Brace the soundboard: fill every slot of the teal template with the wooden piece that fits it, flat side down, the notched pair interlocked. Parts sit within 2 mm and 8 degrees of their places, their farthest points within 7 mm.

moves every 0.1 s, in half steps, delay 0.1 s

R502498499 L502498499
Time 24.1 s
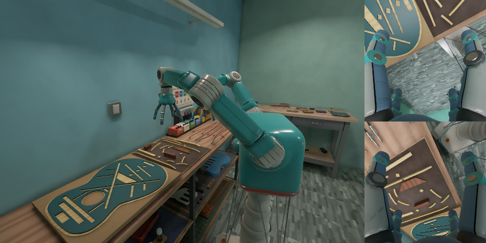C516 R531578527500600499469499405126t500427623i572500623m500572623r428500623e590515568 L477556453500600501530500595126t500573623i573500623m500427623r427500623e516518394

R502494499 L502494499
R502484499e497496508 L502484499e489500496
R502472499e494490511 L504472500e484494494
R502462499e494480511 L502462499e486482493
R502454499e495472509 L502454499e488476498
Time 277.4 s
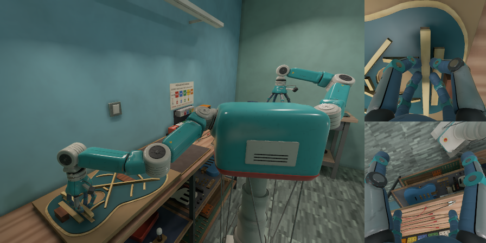C516 R649555515499600499401499515126t500427623i572500623m500572623r428500623e709521481 L400622379499600499520499402020t500518623i516500623m500485624r482500623e473575381

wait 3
L502500501
hold
hold
L500506500503500502500
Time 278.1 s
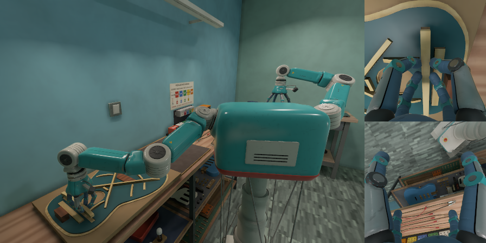C516 R649555515499600499401500515126t500427623i572500623m500572623r428500623e709521481 L401622380499600499520499402020t500518623i516500623m500485624r482500623e473575381

L500512500504500505500e509522502
L501514498502502504500i497501499m499504499r504501499e508528506
L500512500e501522508
L500510500502500501500
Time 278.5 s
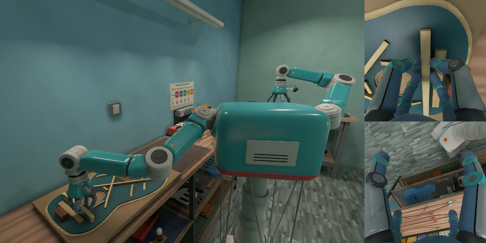C516 R649555515499600499401499515126t500427623i572500623m500572623r428500623e709521481 L401625380497600501519502402020t500518623i516500623m500484624r482500623e474579382

L501506498
hold
hold
L503498500
L503498500498500499500
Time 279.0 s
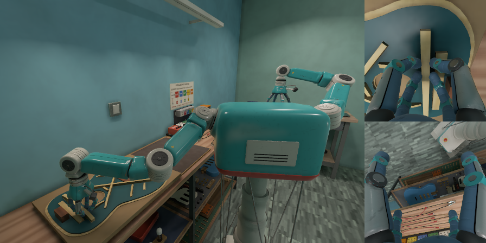C516 R649555515499600499401500515126t500427623i572500623m500572623r428500623e709520481 L401626379496600502519502402020t500517623i516500623m500484624r482500623e475580382

L501500498
L500500500498500496500
L499500502
L497500500
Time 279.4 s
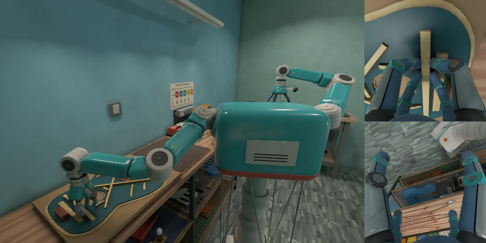C516 R649555515499600499401500515126t500427623i572500623m500572623r428500623e709520481 L401627380498600500519501402020t500517623i516500623m500484624r482500623e474580382

hold
hold
hold
Lt500499500i499501500m500502499r502501499
Lt500501500i499500500m500501500r501500500
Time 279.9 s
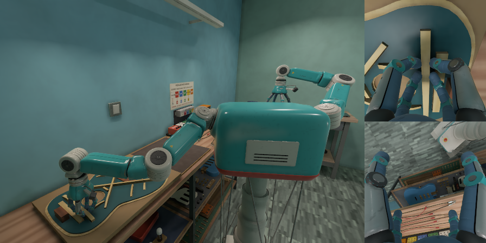C516 R649555515499600499401500515126t500427623i572500623m500572623r428500623e709520481 L401627380498600500519501402020t500517623i516500623m500484624r482500623e474580383

Lt500502500i502500500m500498500r498500500
Lt500503500i503500500m500497500r497500500
Lt500504500i504500500m500496500r496500500
L500498500498500499500t500504500i504500500m500496500r496500500
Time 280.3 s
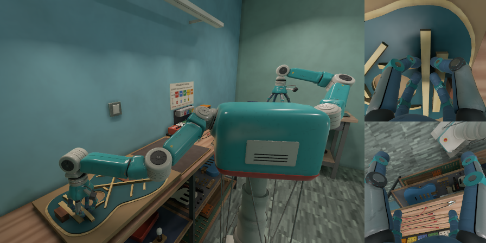C516 R649555515499600499401500515126t500427623i572500623m500572623r428500623e709520481 L401627380498600500519501402024t500520623i518500624m500482624r480500623e474580383

Lt500502500i504500500m500494500r498500500
Lm500496499
Lm500498499
hold
L500492500
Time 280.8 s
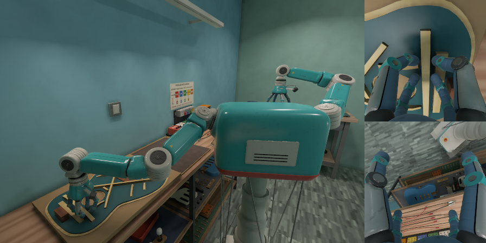C516 R649555515499600499401500515126t500427623i572500623m500572623r428500623e709520481 L401627380499600500519500402032t500523623i522500624m500477624r478500623e473580383

L500484500
L500460500
L500426500
L500404500t500508500i508500500m500492500r492500500e493460492
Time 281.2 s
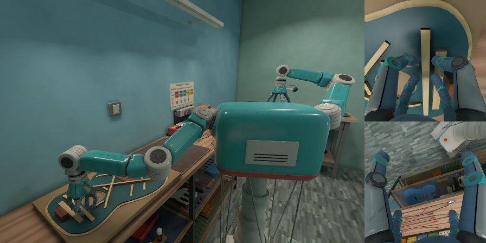C516 R649555515499600499401500515126t500427623i572500623m500572623r428500623e709520481 L401623380499600500519500402032t500523623i523500624m500477623r478500623e473578382

L500398500t500514500i514500500m500486500r486500500e484466501
L500418500e484476505
L500450500e489486504
L500476500e495496504
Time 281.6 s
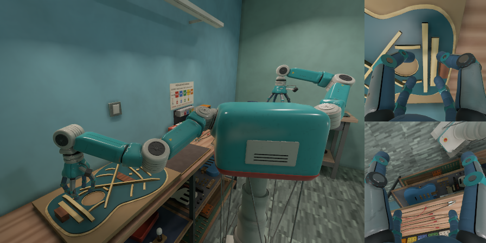C516 R649555515499600499401500515126t500427623i572500623m500572623r428500623e709520481 L401603380498600500519500402053t500534623i533500624m500467624r468500624e471570382

hold
L500496500
hold
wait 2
L506502499500492500500
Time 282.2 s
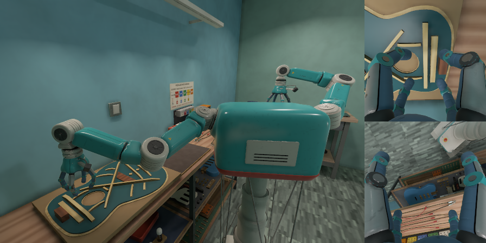C516 R649555515499600499401500515126t500427623i572500623m500572623r428500623e709520481 L401600380499600500519500402060t500537623i537500624m500464624r464500623e470570382

L514504498500482500500
L523506500500472500500
L527506500500466500500
L530508500500462500500
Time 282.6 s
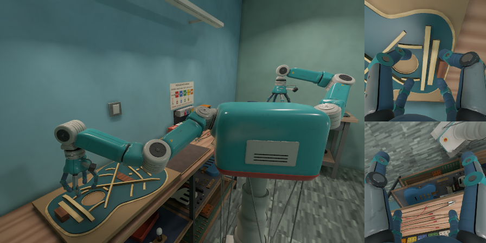C516 R649555515499600499401500515126t500427623i572500623m500572623r428500623e709520481 L403601380499600499531500405060t500537623i537500624m500464624r464500623e472572381

L530510500500462500500
L530510500500464500500
L530508500500464500500
L530508500500462500500e526520492
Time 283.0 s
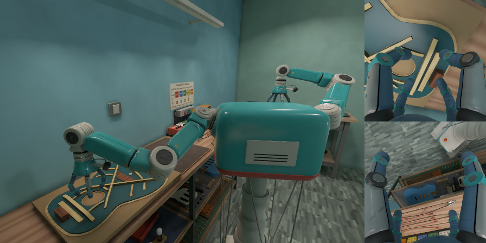C516 R649555515499600499401500515126t500427623i572500623m500572623r428500623e709520481 L410604380499600499556500417060t500537623i537500624m500464624r464500623e478577379

L530508500501462498500e528512489
L526508499501466498500e524504488
L524506498500472500500e523506490
L516504499500482500500e516508495
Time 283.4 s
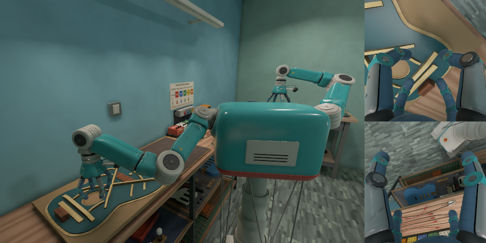C516 R649555515499600499401500515126t500427623i572500623m500572623r428500623e709520481 L416606380499600499577500436060t500537623i537500624m500464624r464500623e483580377

L510502500500488500500e510504497
hold
hold
hold
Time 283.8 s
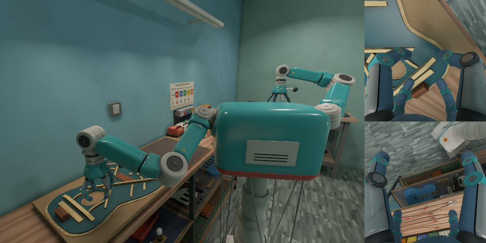C516 R649555515499600499401499515126t500427623i572500623m500572623r428500623e709520481 L419607380499600499583500444060t500537623i537500624m500464624r464500623e486581376

hold
hold
hold
hold
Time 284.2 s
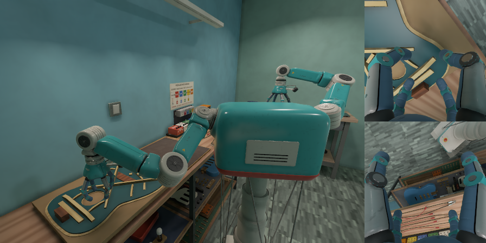C516 R649555515499600499401500515126t500427623i572500623m500572623r428500623e709520481 L419607380499600499583500444060t500537623i537500624m500464624r464500623e486581376

hold
hold
hold
hold
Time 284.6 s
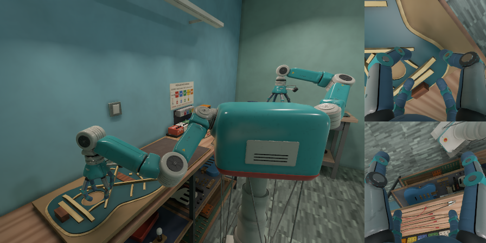C516 R649555515499600499401500515126t500427623i572500623m500572623r428500623e709520481 L419607380499600499583500444060t500537623i537500624m500464624r464500623e486581376

done
